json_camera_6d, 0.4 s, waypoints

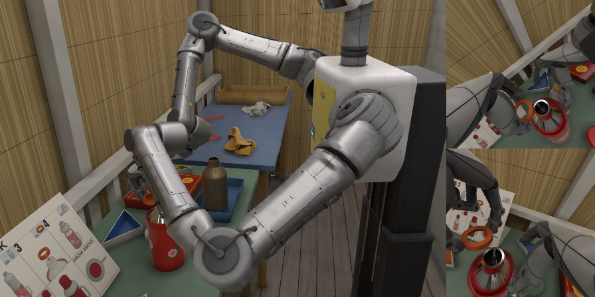R -197 144 1116, -4 100 4, -97 -5 22, 89, tips 10 -2 134, 25 103 136, 7 103 135, -11 43 71. L -202 132 1015, 9 88 47, 90 13 -41, 45, tips 13 -18 134, 26 -79 135, 7 -80 136, -11 -47 60. Base. Camera 773, -4 -92 -39
{"right": {"position": [-0.197, 0.144, 1.116], "rotation": [-0.220, 0.034, -0.975, -0.975, -0.046, 0.219], "gripper": 0.089, "thumb": [0.010, -0.002, 0.134], "index": [0.025, 0.103, 0.136], "middle": [0.007, 0.103, 0.135], "ring": [-0.011, 0.043, 0.071]}, "left": {"position": [-0.202, 0.132, 1.015], "rotation": [0.421, -0.465, 0.779, 0.903, 0.131, -0.410], "gripper": 0.045, "thumb": [0.013, -0.018, 0.134], "index": [0.026, -0.079, 0.135], "middle": [0.007, -0.080, 0.136], "ring": [-0.011, -0.047, 0.060]}, "base": [0.000, 0.000, 0.000]}

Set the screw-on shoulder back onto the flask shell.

{"right": {"position": [-0.209, 0.166, 1.175], "rotation": [0.281, 0.185, -0.942, -0.954, 0.157, -0.254], "gripper": 0.090, "thumb": [0.010, -0.002, 0.134], "index": [0.025, 0.104, 0.135], "middle": [0.007, 0.104, 0.135], "ring": [-0.011, 0.043, 0.071]}, "left": {"position": [-0.184, 0.129, 1.053], "rotation": [0.422, -0.465, 0.778, 0.902, 0.131, -0.411], "gripper": 0.030, "thumb": [0.010, -0.031, 0.132], "index": [0.025, -0.072, 0.134], "middle": [0.008, -0.074, 0.134], "ring": [-0.011, -0.047, 0.060]}, "base": [0.000, 0.000, 0.000]}
